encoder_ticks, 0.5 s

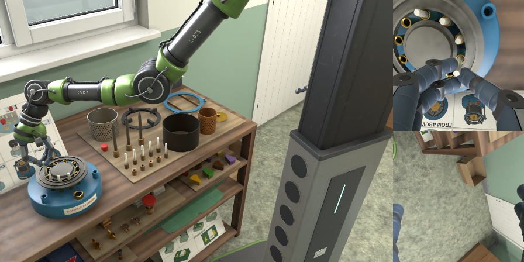R joints -2 -52 139 0 -94 -2, 212 -215 226, 55 3 -84, 84 5 55, 126, tips 0 -75 146, 12 74 147, -12 74 147. L joints 57 29 56 -28 -62 -130, 358 734 160, -4 -10 -99, -17 98 -9, 0, tips 0 7 146, 12 -9 147, -12 -4 144. Torso joints 806. Base. Camera -645 700 909, 73 -38 -57, -43 -90 3
2030,1459,3629,2045,979,2030,126,0,-75,146,12,74,147,-12,74,147,2698,2378,2680,1725,1341,564,0,0,7,146,12,-9,147,-12,-4,144,806,0,0,2048

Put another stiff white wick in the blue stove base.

2030,1459,3629,2045,978,2031,126,0,-75,146,12,74,147,-12,74,147,2697,2392,2629,1714,1373,587,0,0,1,143,12,3,142,-12,-2,144,806,0,0,2048
